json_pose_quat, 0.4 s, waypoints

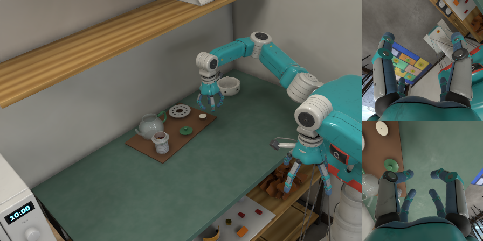R 279 -562 192, 0 0 -100, 42 91 0, 49, tips 0 -32 123, 30 0 123, 0 30 123, -30 0 123. L 413 71 343, 0 0 -100, 0 -100 0, 126, tips 0 73 123, 73 0 123, 0 -73 123, -73 0 123. Base. Camera 1030 553 1109, -38 -71 -59, -83 54 -12
{"right": {"position": [0.279, -0.562, 0.192], "rotation": [0.003, -0.216, -0.976, 0.000], "gripper": 0.049, "thumb": [0.000, -0.032, 0.123], "index": [0.030, 0.000, 0.123], "middle": [0.000, 0.030, 0.123], "ring": [-0.030, 0.000, 0.123]}, "left": {"position": [0.413, 0.071, 0.343], "rotation": [0.000, 1.000, 0.000, -0.001], "gripper": 0.126, "thumb": [0.000, 0.073, 0.123], "index": [0.073, 0.000, 0.123], "middle": [0.000, -0.073, 0.123], "ring": [-0.073, 0.000, 0.123]}, "base": [0.000, 0.000, 0.000]}

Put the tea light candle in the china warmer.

{"right": {"position": [0.230, -0.672, 0.108], "rotation": [0.002, -0.292, -0.956, 0.004], "gripper": 0.051, "thumb": [0.000, -0.033, 0.123], "index": [0.033, 0.000, 0.123], "middle": [0.000, 0.032, 0.123], "ring": [-0.033, 0.000, 0.123]}, "left": {"position": [0.413, 0.071, 0.344]}}
